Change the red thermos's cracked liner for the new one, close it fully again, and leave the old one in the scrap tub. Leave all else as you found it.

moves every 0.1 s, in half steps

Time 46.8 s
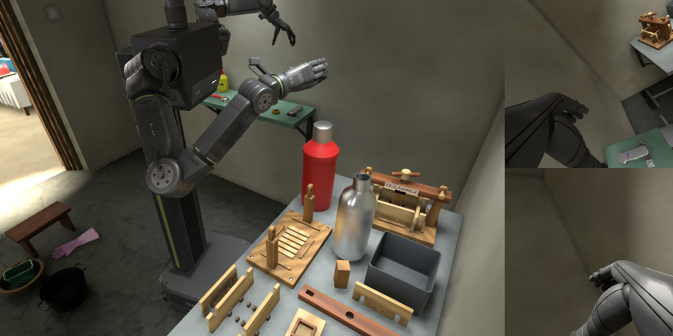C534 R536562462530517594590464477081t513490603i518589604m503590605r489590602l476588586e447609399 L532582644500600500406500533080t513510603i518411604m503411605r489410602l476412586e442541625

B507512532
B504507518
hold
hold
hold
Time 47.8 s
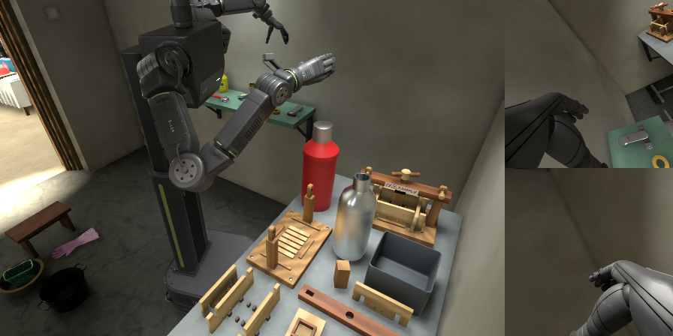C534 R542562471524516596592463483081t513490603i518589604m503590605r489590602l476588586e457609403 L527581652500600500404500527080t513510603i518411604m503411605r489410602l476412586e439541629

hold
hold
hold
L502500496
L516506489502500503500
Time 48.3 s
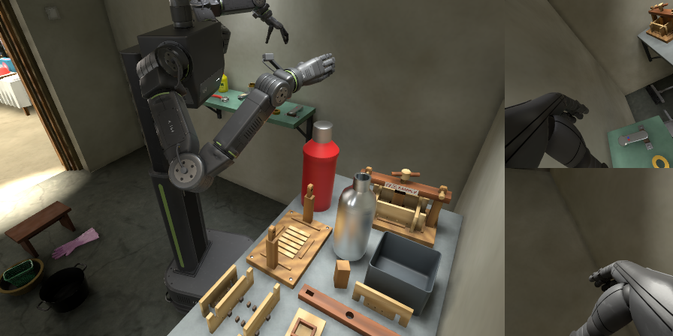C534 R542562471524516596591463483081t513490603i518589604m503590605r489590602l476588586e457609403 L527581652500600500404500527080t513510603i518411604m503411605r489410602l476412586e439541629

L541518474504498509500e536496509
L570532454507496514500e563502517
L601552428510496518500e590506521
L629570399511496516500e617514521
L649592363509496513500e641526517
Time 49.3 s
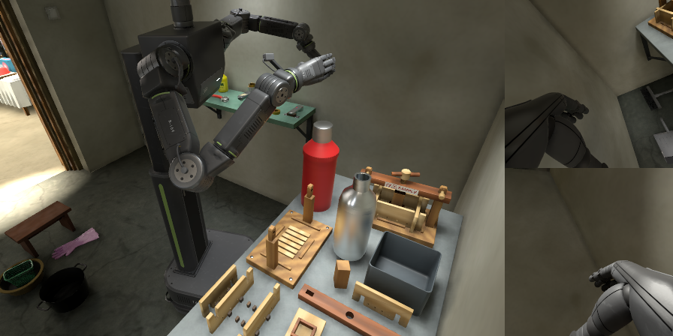C534 R542562471524516596592464483081t513490603i518589604m503590605r489590602l476588586e457609403 L572614598490599501403490524080t513510603i518411604m503410605r489410602l476412586e485555631

L525598138430500480500e620654431
L483566137415498486500e592668419
L446528158402496492500
L423490191396496501500
L410462236396496508500e511650407
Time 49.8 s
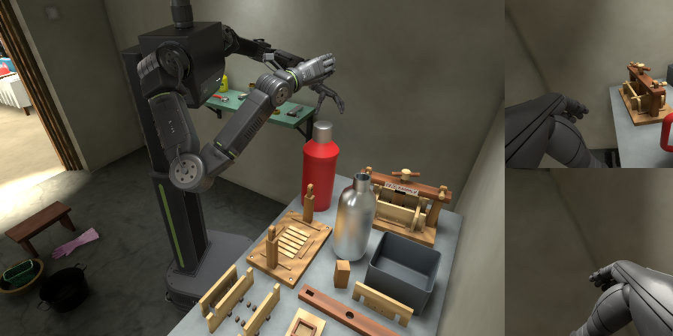C534 R542562471524516596592464483081t513490603i518589604m503590605r489590602l476588586e457609403 L571627527498586448403511521080t513510603i518411604m503410605r489410602l476412586e504587615

L411446287404496513500e493632412
L420446339418496515500e483610422
L434454383435496515500e477586435
L452468424455498512500e479562452
L469480456471498508500e486536469
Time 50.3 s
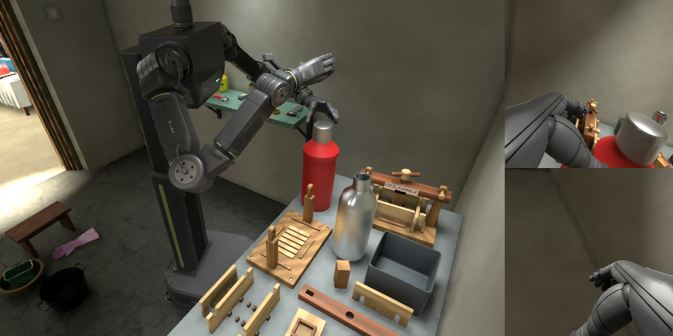C534 R541562470524516596591463483081t513490603i518589604m503590605r489590602l476588586e457609403 L556617492494546412401511512080t513510603i518411604m503410605r489410602l476412586e501608600

L484490480e493518486
Le498506494
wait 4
L497498502
hold
hold
hold
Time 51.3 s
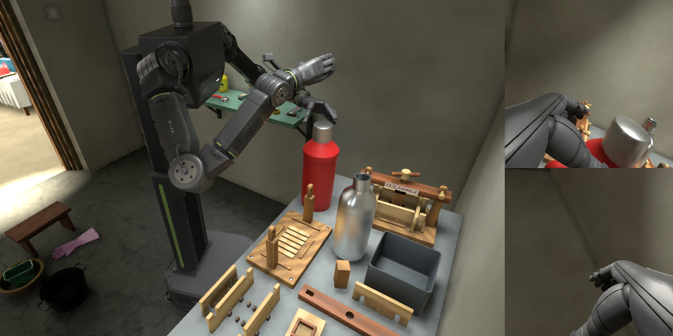C534 R542562470524516596591463483081t513490603i518589604m503590605r489590602l476588586e457609403 L554615489494541409401510511080t513510603i518411604m503410605r489410602l476412586e500610599

hold
R496496501507498503500
R492488506518494509500e502498499
R488478508534488518500e501496497
R482466510551480528500e502494496
R480456509569474540500e502494496
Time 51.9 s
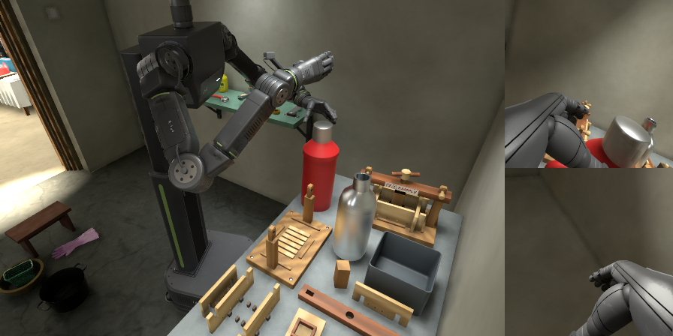C534 R540559471518503598595474483081t513490603i518589604m503590605r489590602l476588586e457608403 L554615489494541409401510511080t513510603i518411604m503410605r489410602l476412586e500610599

R479446505587466552500e503494493
R483440497601460566500e503492493
R490438485617452577500e503490491
R500440471630444590500e502490492
R512448458641438602500
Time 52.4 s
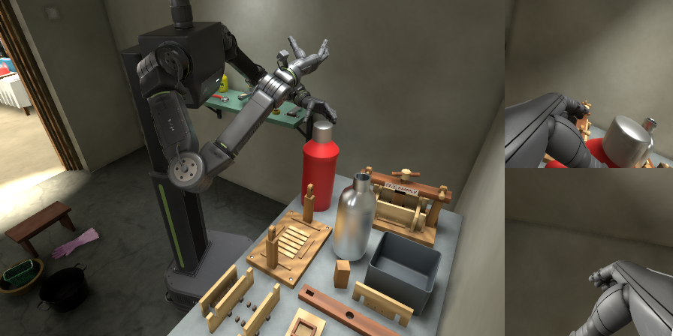C534 R537545470505440580596524512081t513490603i518589604m503590605r489590602l476588586e457606401 L554615489494541409401510511080t513510603i518411604m503410605r489410602l476412586e500610599

R529462446651432612500
R543484439659428621500
R558512436668426627500
R566542437673426631500
R569572445680428634500e499486488
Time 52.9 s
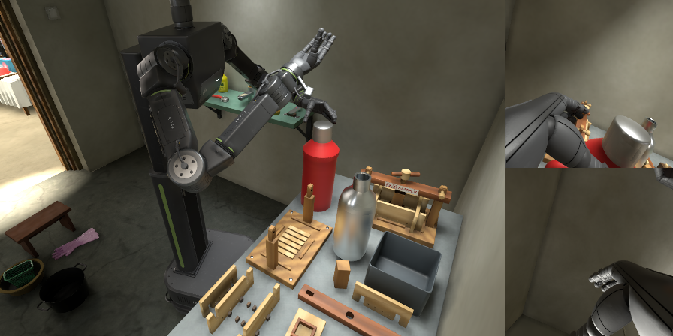C534 R548542455556417499540525588081t513490603i518589604m503590605r489590602l476588586e457604399 L554615489494541409401510511080t513510603i518411604m503410605r489410602l476412586e500610599

R564598458684434633500e498484487
R554618472686444632500e498482487
R540632487685454630500e498484487
R523638501681466628500e498484487
R505638511673480624500e498484487
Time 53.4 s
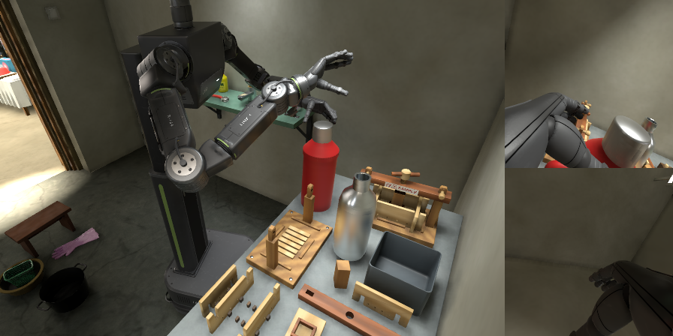C534 R560565448598509481521438575081t513490603i518589604m503590605r489590602l476588586e456601397 L554615489494541409401510511080t513510603i518411604m503410605r489410602l476412586e500610599

R489630520662492619500e496484488
R477620523649504614500e498486489
R467608526633514608500e498486489
R461594524617520599500e499488491
R460580523597522588500e499488491
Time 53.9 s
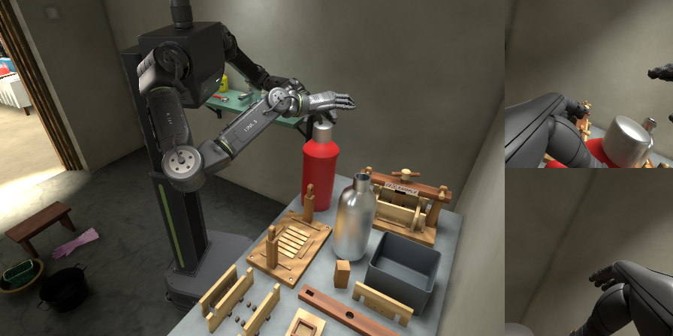C534 R556595454555573540582444489081t513490603i518589604m503590605r489590602l476588586e455599395 L554615489494541409401510511080t513510603i518411604m503410605r489410602l476412586e500610599

R462564519579524576500e501490494
R465550517563522563500e499492496
R472536512547518550500e501494497
R478524508531512534500e501496497
R486514505516506520500
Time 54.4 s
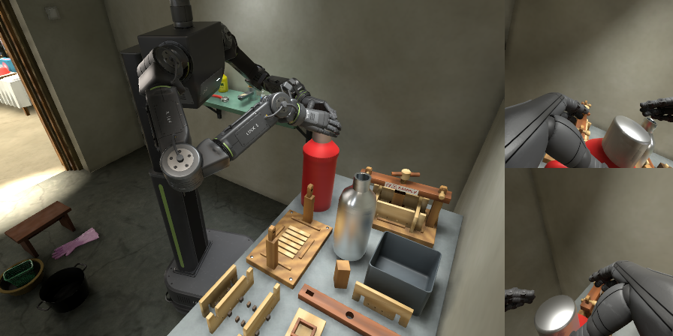C534 R549606458531568567592495461081t513490603i518589604m503590605r489590602l476588586e455598394 L554615489494541409401510511080t513510603i518411604m503410605r489410602l476412586e500610599

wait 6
R496498501
hold
hold
hold
hold
Rr500498500
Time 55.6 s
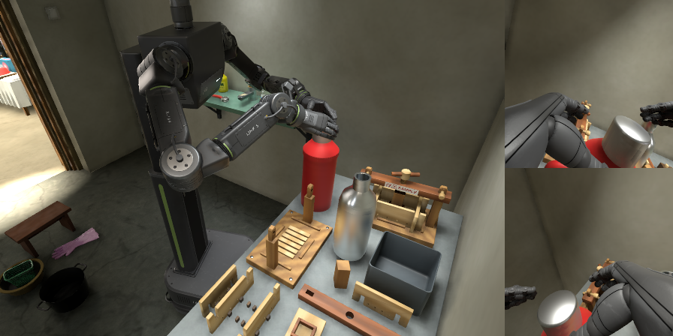C534 R548606458529567568592500461081t513490603i518589604m503590605r489590602l476588586e455597394 L554615489494541409401510511080t513510603i518411604m503410605r489410602l476412586e500610599

Ri501500500m501500500r500479500l501492504
Ri502500500r501453487l503466504
Rm502500500r502449465l506447487
Rr502466457l505455465
Rr501488468l503477462
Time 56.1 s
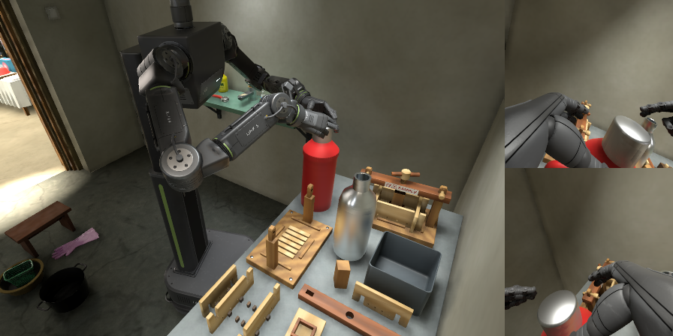C534 R548606458529567568592500461081t513490603i520589604m505590605r491534566l482533567e455597394 L554615489494541409401510511080t513510603i518411604m503410605r489410602l476412586e500610599

Rl500497475
Rl500500493
R497498502r500500498l501500498 L497500499
R500502507l501500498 L497504495
R504506512r500500498l500500498 L496512488
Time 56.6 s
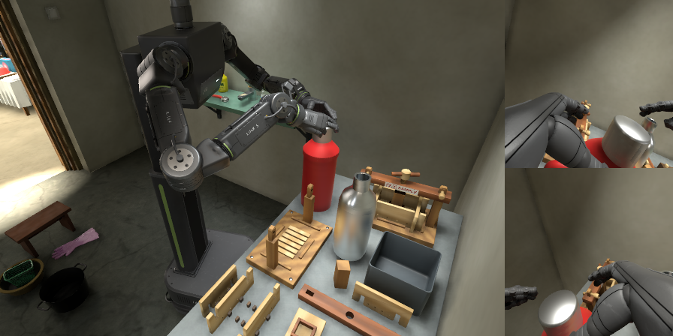C534 R548607459529567568592500461081t513489603i520589604m505590605r491534557l482533551e455598394 L554615489494541409401510511080t513510603i518411604m503410605r489410602l476412586e500611599

R508516522r500500498l500500499 L496520476
R512522531 L496526469
R515528536 L496528459
R516530540t500503501i500494501m500497500 L494528453
R516532540499500498500t500505501i500492501m500495500 L495522447
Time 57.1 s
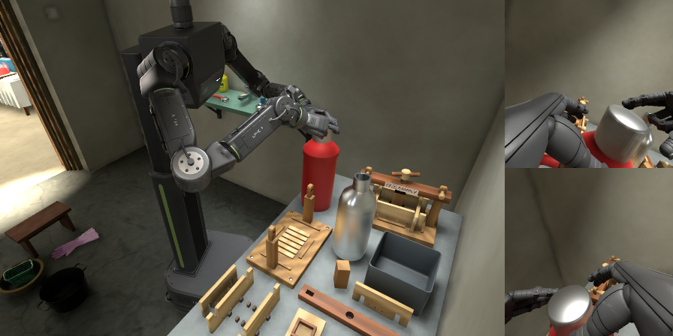C534 R550611465529567568592500461081t513490603i520588605m505589605r491534556l482532551e458602398 L554620483493541409401510511080t513510603i518411604m503410605r489410602l476412586e500616592

R513532537m500495500 L493518444
R510526529t500505501i500495500m500495500 L493510441
R505518521t500506500i500495500m500495500 L494510446
R504510512i500495500m500495500 L495514462
Rt500504500i500495500m500495500 L495520479501500497500
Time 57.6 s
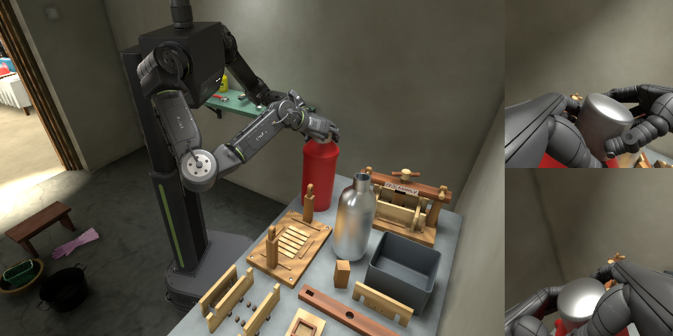C534 R553616470529567568592500461068t513499605i520577605m505581605r491534556l482532551e461606403 L553624472493541409401509511080t513510603i518411604m503410605r489410602l476412586e499621581

Rt500504500i500495500m500495500 L497524492
R497498502t500505500i500495500m500495500 L497526499499500496500
Ri501500500m500495500 L498526501
Rt500499500i500501500m500495500 L497528502501502497500
Rt500511500i500493500m500494499r500500499l500500499 L496524501r498503501
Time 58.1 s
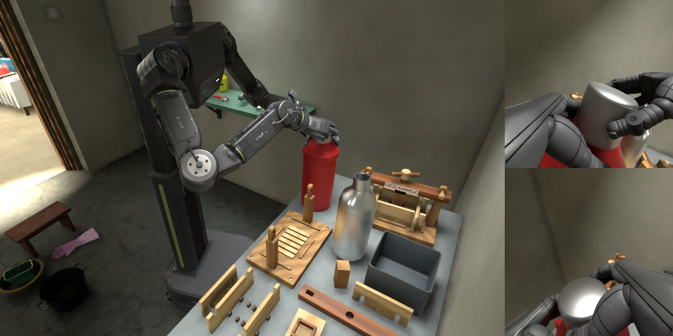C534 R553616470530567568592500461062t513502605i520576605m505576605r491534556l482532550e461607403 L553628471494541409402513512080t516512603i518411604m504410605r492406601l479410584e497622579

Rt501531496i499482499m500485498r500500498l500500498 L497522499t497499500l497502502
Rt504548487i498473497m499476495r500500497l501500498 L497518499t495498500r497506502
Rt504549485i498472496m499474494l501500498 L497516499t493497500l496504503
Rt504549483i498470495m499472493r500500498l501501498 Lt491497501r496508503l495505503
Rt504549483r500500498l501500498 Lt490496501m498502500r496509503
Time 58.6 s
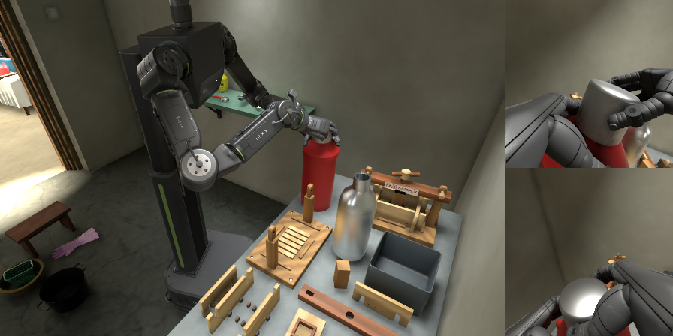C534 R553616471530567568592499461056t513506605i520574605m504576605r491534553l483533547e461607403 L553629471495541409402515512080t519513602i518411604m504409605r492406600l480410584e497623579

Rr500500498l500500498 Lt489495501l494506504
Rr500500498l500500498 Lt488494501m498503501r495510503l493503502
R499490498 Lt487494501r495511503l492503502
R499474498r500500498l500501498 Lt486493501l493504503
R499458498 Lt485493501r495512504l493504503
R498440497 Lt484492501m498503500r494513504l495508505
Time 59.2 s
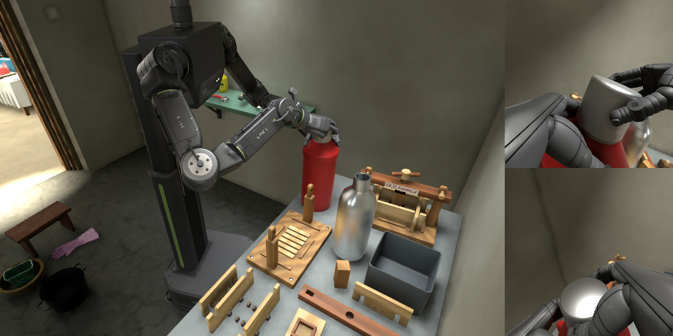C534 R553613471529567568592500461056t512506605i520574605m504575605r492533550l482534544e462606403 L553629471495541409402515512080t517514602i518411604m504410605r492407601l474409584e497623579

R496440498r500501498l500501499e522474490 L494516499501500504500t484491501l497509505
R500438500e525472490 L496516498t484490501r494514504l497508504
R500442500 Lr494515504l498508504
R500452500 Lt483489501m499503501r494515504l499509505
R499468498 Lt482487501r494516504l500509505
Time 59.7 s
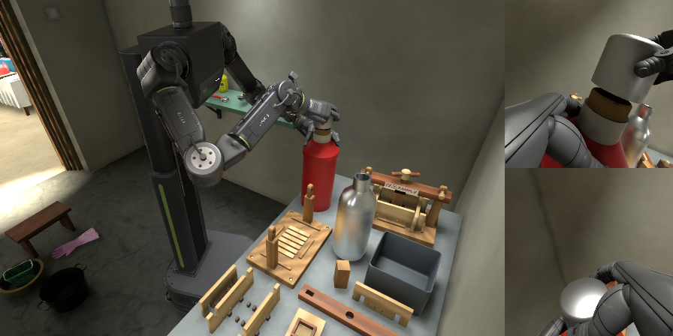C534 R553602470530567568592499461056t512506605i520574605m504575605r492534548l482535543e466601401 L553629471495541409402515512080t516514602i518411604m503410605r490407601l471410585e498622579

Lt482486501
Lt482485501r495517504l501510505
R500498500 Lt481484501l502511505
Lt481483501m500503500r495518504
Lt480481501l502511505
Lt480480502r495519503l503512505
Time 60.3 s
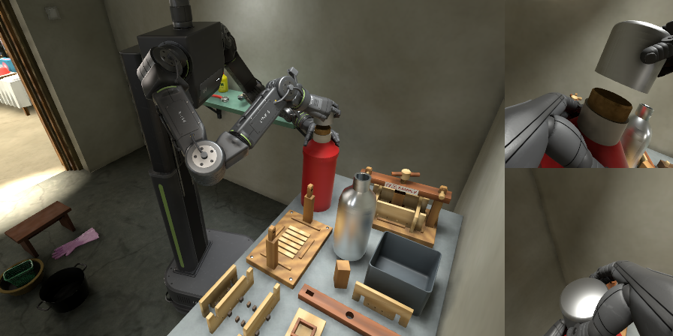C534 R553600470529567568592500461056t512506605i520574605m504575605r492534548l482535543e467600401 L553628471495540409402515512080t516514602i518411604m503411605r490408601l471411585e498623579

Lt480479502
L494518499t479478501m500502500l504513506
R501500497 Lt479477501r494520503
Lt478477501r494520504l504513506
Lt478477501l505513505
Lr495521504l506513505
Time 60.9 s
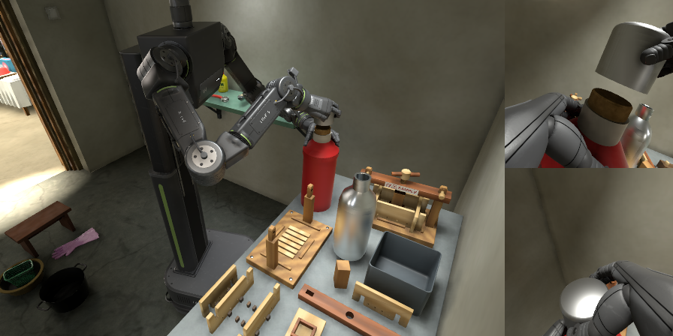C534 R553600470529567568592499461056t512506605i520574605m504575605r492534548l482535543e467600401 L553628471495540409402515512080t515514602i518411604m503411605r490408601l472411585e498622579

hold
Lr495522504
R498498497500502500500 Ll506513506
R497498485500504500500 Lm500501501
R498496465500510500500 Lt478477501r495523504l507513505
R497494436500516500500 L494512499
R496492410500524500500 L494504499502500506500t477477501m500501500r495524504l508513505
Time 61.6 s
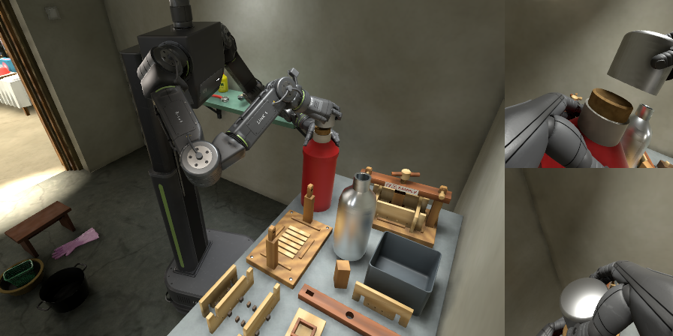C534 R553599464533567566589500455056t512506605i520574605m504575605r492534548l482535543e465599399 L553628471495540409402514512080t515514602i518411604m503411606r490408602l474411585e498623579

R493490388500530500500 L493492497501498509500l508513505
R492490379500532500500e442472458 L493480500502496511500
R490496380500534500500e438474460 L496470501501496512500t482476501m500499500l503512505
R489504389500534500500e441476468 L497462507501496512500t486476502r498523503l503511504
R484518399500536500500m501472493r500501499l500501499e442486477 L497466524r498520502l503509503
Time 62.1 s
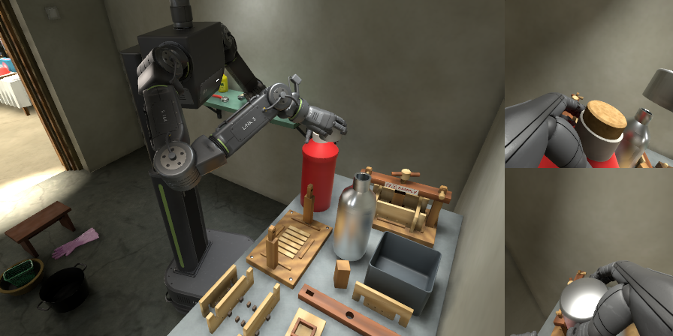C534 R552599440548567557577500436056t512506605i520574605m504575605r492534548l482535543e453595392 L553623471495541409401508509080t497507602i518411604m503411606r486418604l479422590e498622579

R479528410499536498500 L500474542r499516501
R475542422499536498500 L500482560t498486501r500512500l500493498
R472552434500534500500 L504488573t510498503i500503501m500503500r502499499l498506501e506464571
R468566447500534500500 L507492573500502500500t516509502i500509501m500509500r503488498e510456574
R466580458500536500500 L512500567503506501500t516512501i500512501m500511500r503486498l500507501e516450569
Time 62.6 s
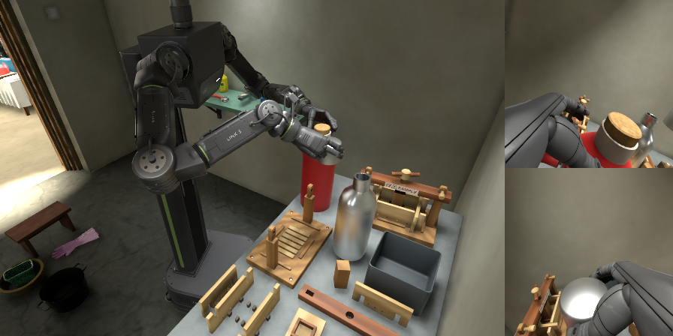C534 R548607425559566546561500421056t512506605i521574605m506575605r492535547l481536542e442595389 L554620481494541409401507509070t503497605i518415605m503414606r488423604l477430592e499617590

R461592468498536501500 L519512555507512500500t509509499i500512500m500511499r502490498l500504500
R458604481498536501500 L526522545511518498500t504505499i500511500m500511500
R453614489500534500500e460554537 L533530538513524498500i500511500m500512500
R452622497500534500500e460560544 L537534533515526497500t501499500i500499500m500502500l500496500
R451624500500536500500e462562551 L540538530516528499500t501475501i500509499m500504499r500502500l500497500
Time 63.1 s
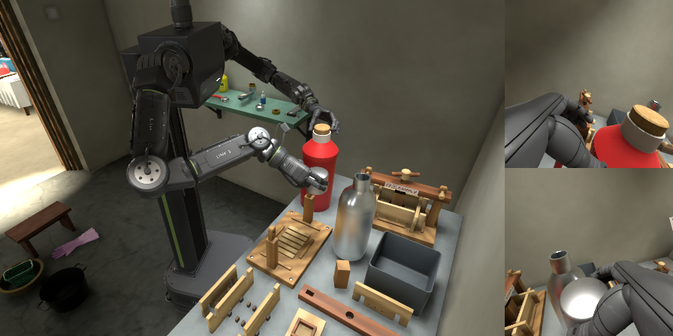C534 R539631420569567528538500407056t512506605i521574605m506575605r492535547l481536542e433604395 L559626491481548414403506525063t513505605i518430606m504430605r489413602l476431592e508602600

R451622502500534500500e465562555 L539538524516526499500t500497500i500503500m500503500l501500500
R455608502500530500500t506549482i496471494r500501500e471554554 L535534522513524498500t500496499m500505500r500508500
R461594500500526500500e477546548 L536530524513516498500t500500498i500501500m500504500r500512500l500502500
R466582499500524500500e483540546 L538526530514514495500t500493499r500512500
R464590501498526501500e485542549 L541528535517516496500t500489500r500511500
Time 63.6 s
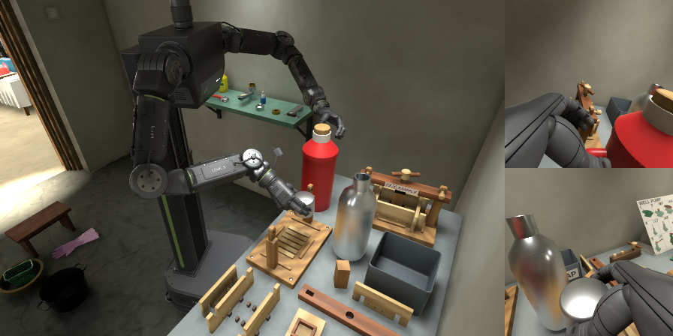C534 R531652419573566514518500402056t515505605i519573605m505574605r492536547l481536542e427615405 L566633495470555422408505539044t513492604i518435605m504435605r490426602l477433592e527574595

R460604501498528501500e487544558 L540532533518522495500t501481498i500510498m500506499r500510500
R462614502500526500500e490542560 L540538533519526496500t500499500i500500501m500501500r500501500e542434413
R471614500500520500500e498538557 L540540530520528498500t499500500i500498500m500499500r500504500e532466420
R481602501500512500500e505530545 L532540522519526499500t499505501e523492431
R488582501 L522538511516522499500r500504500e516512445
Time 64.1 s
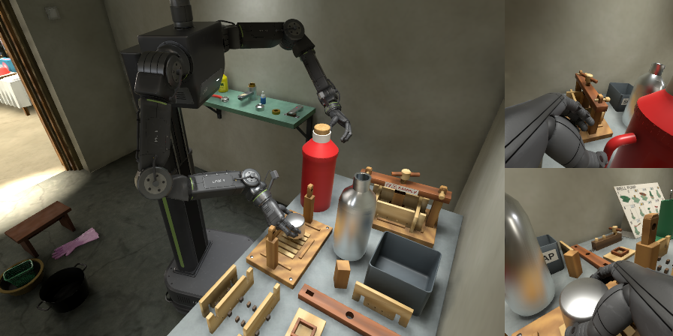C534 R526674419575566503504500400056t515505604i519573605m505574605r492536547l481536542e425623416 L574640501459564436417501555038t512486605i518436605m504435605r490434602l477433592e536561579

R494558502 L508534502e508520465
R496536501t502550483i498472495m500474493 L497526495506508498500e504522481
R498518501 L494516495e500514490
Le501512494
hold
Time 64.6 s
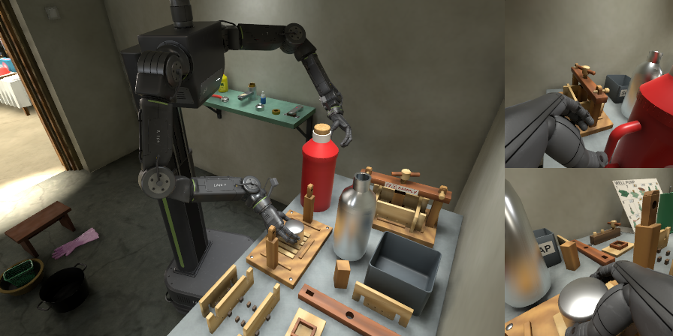C534 R526679419575566502503499400056t514505605i520573605m506574605r492536547l481536542e426624419 L574645501456567440419500559038t512486605i518435605m504435605r490435602l477433592e537564575

hold
hold
L499498498
hold
hold
L498498497
hold
hold
L499498498
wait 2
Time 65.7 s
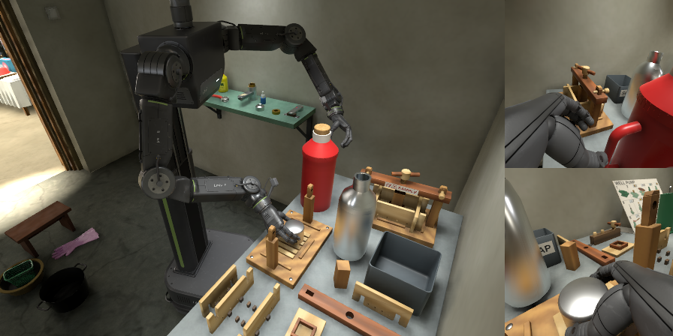C534 R526679419575567502503499400056t514505604i520573605m506574605r492536547l481536542e426625419 L574645500456567440419500559038t512486605i518435605m504435605r490435602l477433592e537564575

R499500498500500500500t501550483m499474494
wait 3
Rt500537492i499480498m500481497
R497502499t500511500i500494500m500494500
R497504499t500499500i500501500m500501500
R497504499t500499500m500501500
Rt499499500i499502500m500502500
Rt499499500i499502500m500502500
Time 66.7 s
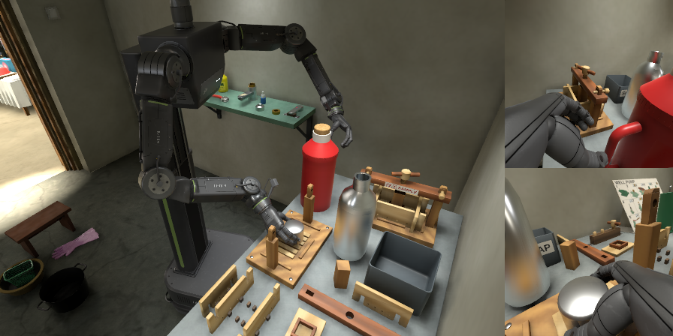C534 R526680419575567502503499400062t514501604i520575605m506577605r492536547l481536542e426625419 L575645500456567440419500559038t512486605i518435605m504435605r490435602l477433592e537564575

Rt499495499i500506500m500506500r500500501l500500501
Rt499491499i500511500m500511500r500499504l500499503
Rt499490499i500512499m500512500r500499503l500498503
Rt499494500i500507499r500498505l501498505
Rt500498501i500501500m500502500r500500503l500499502
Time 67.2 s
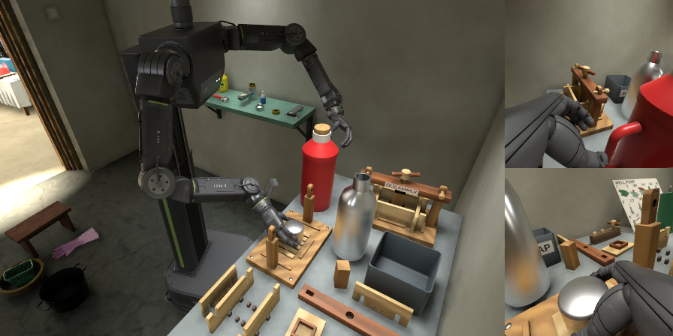C534 R525680419575567502503499400081t513491603i520588605m506589605r492535551l482534546e426625419 L575645500456567440419500559038t512486605i518435605m504435605r490435602l477433592e537564575

Rt500501501i500498501m500498500r500500503
Rm500496500r500500502l500500501
Rl501499503
R496496501i500499500r500500502
R486484500l500500501
R473470499r500500501l500500501
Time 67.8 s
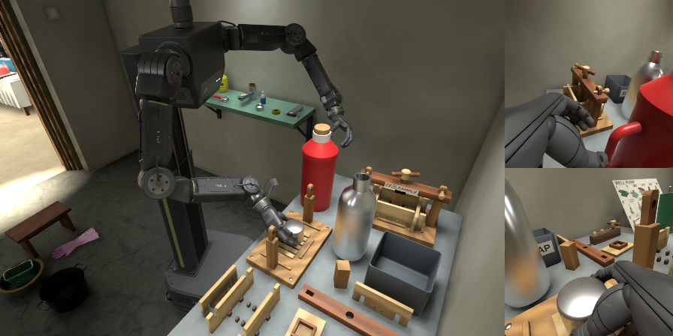C534 R525679419575567502503499400079t513493604i520583606m506586605r492534555l482533550e425625419 L575645500456567440419500559038t512486605i518435605m504435605r490435602l477433592e537564575

R460448498
R458428500502498499500e449478482
R487412499500492500500
R524404500500486500500
R560398502500480500500
